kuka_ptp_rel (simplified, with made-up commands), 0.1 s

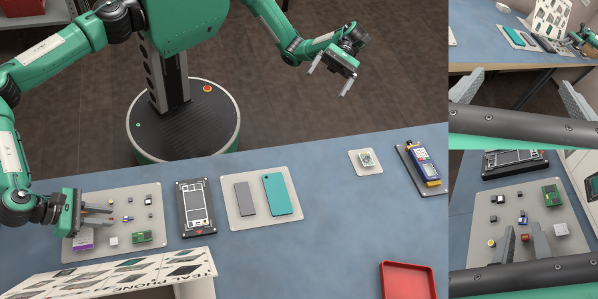R joints 85 81 -86 73 -35 74 -82, 593 -566 858, 38 74 -55, 89 -45 0, 25. L joints 32 22 0 108 -92 79 -16, 615 175 914, 36 -92 -19, -85 -40 34, 110. Torso joints 434. Base. Camera 1087 -582 1755, -45 35 -82, 60 80 2

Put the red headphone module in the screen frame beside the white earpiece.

R: PTP_REL {A1 -0.22, A2 -0.13, A3 -0.05, A4 -0.20, A5 0.14, A6 0.01, A7 -0.34}
R: GRIP(19.0)
